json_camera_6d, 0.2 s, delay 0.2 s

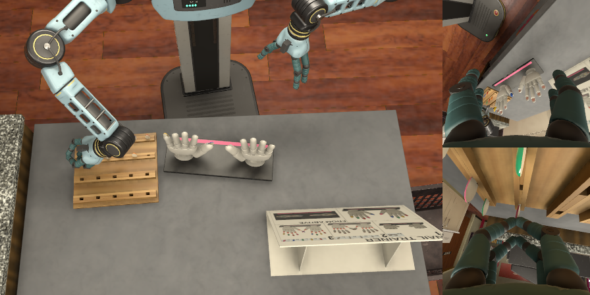R -443 25 1463, -75 18 64, 8 98 -19, 0, tips 18 -6 130, 19 6 131, -19 5 130, -19 -5 131. L 171 -223 1337, -18 52 84, 71 66 -25, 112, tips 18 66 131, 19 -66 131, -19 -66 131, -19 66 131. Base. Camera 1445, 0 -36 -93
{"right": {"position": [-0.443, 0.025, 1.463], "rotation": [0.660, 0.089, 0.746, 0.079, 0.979, -0.187], "gripper": 0.000, "thumb": [0.018, -0.006, 0.130], "index": [0.019, 0.006, 0.131], "middle": [-0.019, 0.005, 0.130], "ring": [-0.019, -0.005, 0.131]}, "left": {"position": [0.171, -0.223, 1.337], "rotation": [0.684, -0.543, 0.486, 0.706, 0.661, -0.254], "gripper": 0.112, "thumb": [0.018, 0.066, 0.131], "index": [0.019, -0.066, 0.131], "middle": [-0.019, -0.066, 0.131], "ring": [-0.019, 0.066, 0.131]}, "base": [0.000, 0.000, 0.000]}

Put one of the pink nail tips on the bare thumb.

{"right": {"position": [-0.443, 0.017, 1.441], "rotation": [0.661, 0.092, 0.745, 0.077, 0.979, -0.189], "gripper": 0.000, "thumb": [0.018, 0.019, 0.113], "index": [0.019, -0.031, 0.099], "middle": [-0.019, -0.031, 0.099], "ring": [-0.019, 0.032, 0.098]}, "left": {"position": [0.171, -0.223, 1.337], "rotation": [0.684, -0.544, 0.486, 0.706, 0.661, -0.254], "gripper": 0.112, "thumb": [0.018, 0.066, 0.131], "index": [0.019, -0.066, 0.131], "middle": [-0.019, -0.066, 0.131], "ring": [-0.019, 0.066, 0.131]}, "base": [0.000, 0.000, 0.000]}
